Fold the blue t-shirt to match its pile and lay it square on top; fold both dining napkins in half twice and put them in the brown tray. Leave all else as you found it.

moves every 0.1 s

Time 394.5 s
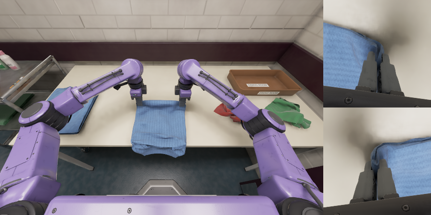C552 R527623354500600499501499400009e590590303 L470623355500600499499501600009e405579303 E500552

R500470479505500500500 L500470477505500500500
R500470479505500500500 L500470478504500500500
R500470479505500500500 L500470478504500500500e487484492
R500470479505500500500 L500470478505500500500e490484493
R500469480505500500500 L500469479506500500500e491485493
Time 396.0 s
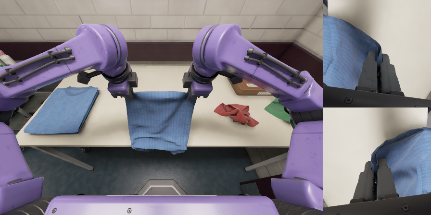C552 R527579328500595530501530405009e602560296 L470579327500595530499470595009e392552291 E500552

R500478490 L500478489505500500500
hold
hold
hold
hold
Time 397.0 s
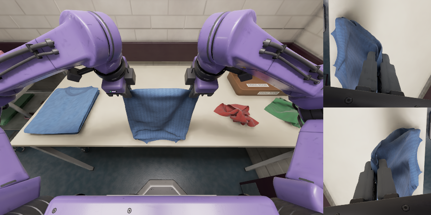C552 R527574325500594534501534406009e603556295 L470573325500594534499466594009e392549289 E500552

hold
hold
R500498500 L500498499
R500493500e500493500 L500493499e500494500
R500486500e500485500 L500485500e500486501
R500477499e500477500 L500477500e500478501
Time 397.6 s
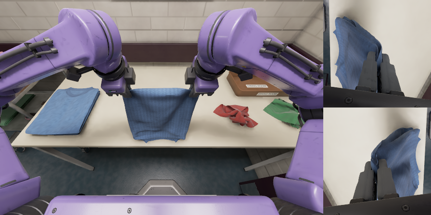C552 R527573325500594534501534406009e603557295 L470573325500594534499466594009e392550289 E500552

R500471499e500472499 L500471500e500473500
R500469500e500470499 L500469499e501471499
R500471500e500471499 L500470499e501472499
R500474500e500474500 L500474500e500474499
R500474500e500475500 L500475500e500475500
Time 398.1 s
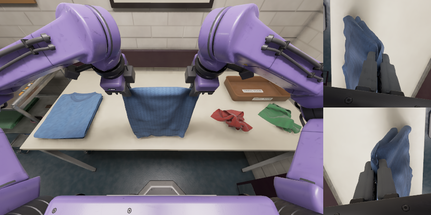C552 R527572325500594534501534406009e603556294 L470572325500594534499466594009e392549289 E500552

R500474500e500475500 L500475500e500475500
R500474500e500475500 L500474500e500475500
R500477499e500477500 L500476500e500476500
R500477500e500477500 L500477500e500477500
R500479500e501479500 L500479499e499478500
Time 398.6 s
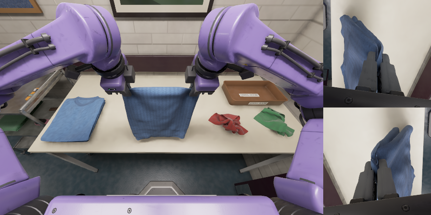C552 R527572325500594534501534406009e602555294 L470572325500594534499466594009e393548289 E500552

R501483500e501482501 L500484499e499481501
L500491500
hold
R500500500
hold
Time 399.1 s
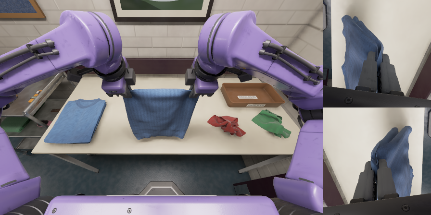C552 R527574325500594534501534406009e603556295 L470574325500594534499466594009e392549289 E500552

hold
hold
hold
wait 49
B500500503
B500500508
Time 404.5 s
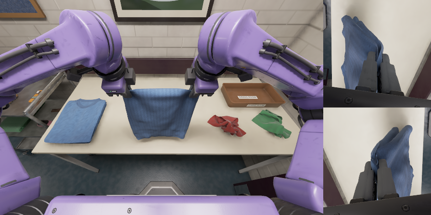C552 R527574325500594534501534406009e603556294 L470573325500594534499466594009e392549289 E500552

B500500516
B500500524
L498500499 B500500531
R498499500 B500500537
B500500544
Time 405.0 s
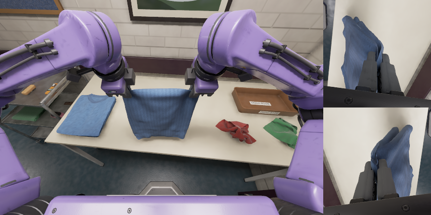C552 R527574325500594534500534406009e604556293 L470573324500594534500466594009e393549291 E500552

B500500550
L499499500 B500500556
B500500561
B500500567
B500500571
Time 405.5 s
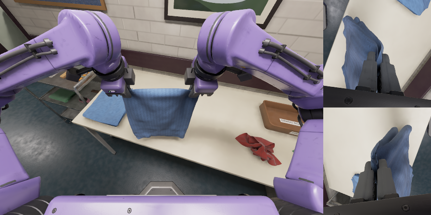C552 R527574325500594534500534406009e604556292 L469573325500594534500466594009e394549292 E500552

R499500500 B500500575
B500500579
B500500582
L499500499 B500500584
B500500586
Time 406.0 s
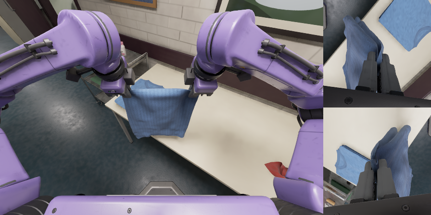C552 R526574325500594534500534406009e605556291 L469573324500594534500466594009e394549292 E500552

B500500588
B500500588
B500500588
B500500587
R500499499 B500500586
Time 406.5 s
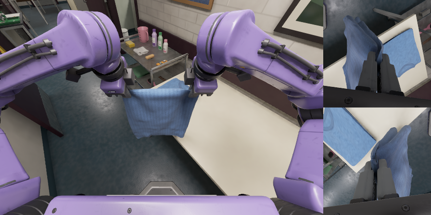C552 R526574325500594534500534406009e605556291 L469573324500594534500466594009e394549292 E500552

B500500584
B500500582
B500500579
B500500575
B500500571
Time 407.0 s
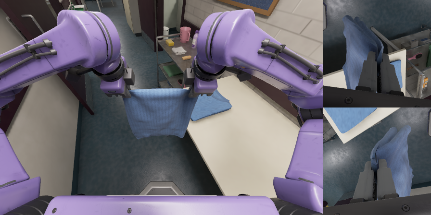C552 R526574325500594534500534406009e604556292 L469573324500594534500466594008e394549291 E500552

B500500566
R501500499 B500500561
L501499499 B500500555
B500500549
B500500542
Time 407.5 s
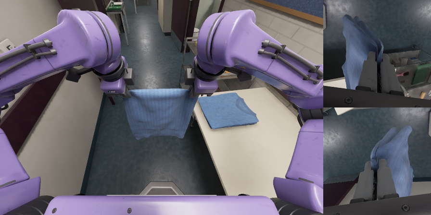C552 R526574325500594534500534406009e604556293 L469573324500594534500466594008e393549290 E500552

L501500500 B500500536
B500500529
B500500523
B500500515
R502499499 L501499500 B500500508
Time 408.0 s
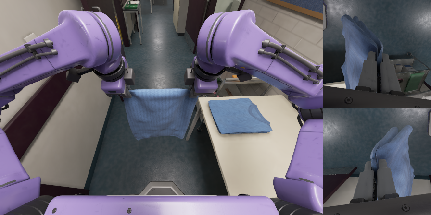C552 R527574325500594534500534406009e603556295 L470573324500594534500466594008e392549289 E500552

B502500502
B508500500
B517500499
R500501503 B525500499
B533500500
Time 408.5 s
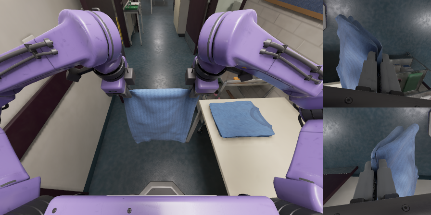C552 R527573325500594535500535406009e603556294 L470573325500594535500465594008e392549288 E500552

B541500500
B548500500
B554500500
B560500500
B565500500
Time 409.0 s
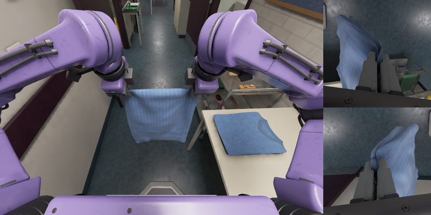C552 R527573325500594535500535406009e603556292 L470573325500594534500466594008e392549286 E500552

B568500500
B571500500
B573500500
B574500500
B573500500
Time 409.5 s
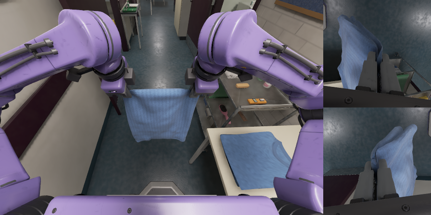C552 R527574325500594534500534406009e603556291 L470573325500594534500466594008e392549285 E500552

L500500500 B572500500
B570500500
B568500500
B564500500
B559500501
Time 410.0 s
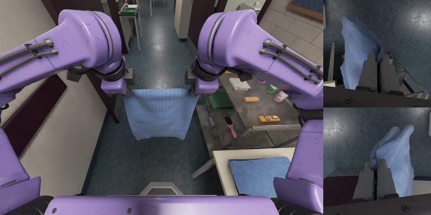C552 R527574325500594534500534406009e603556294 L470573324500594534500466594008e392549289 E500552

B552500501
B546500500
B539500500
B532500500
B523500500
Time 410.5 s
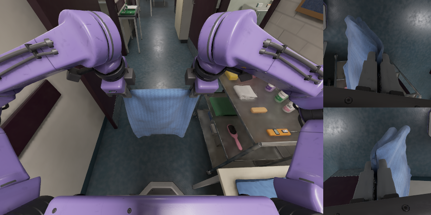C552 R527574325500594534500534406009e603556293 L470573324500594534500466594008e392549287 E500552

B515500500
hold
B501500497
B499500491
B500500483
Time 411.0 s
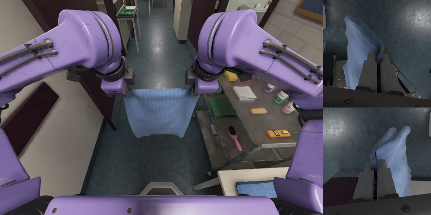C552 R527573325500594534500534406009e603556295 L470573325500594534500466594008e392549289 E500552

B500500476
B500500470
L502500501 B500500463
B500500457
B500500450
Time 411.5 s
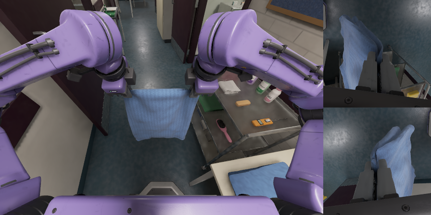C552 R527574325500594534500534406009e602556296 L470573325500594534500466594008e391549287 E500552

R501500499 B500500445
R501500500 B500500439
B500500435
B500500430
R501499499500501500500 B500500426
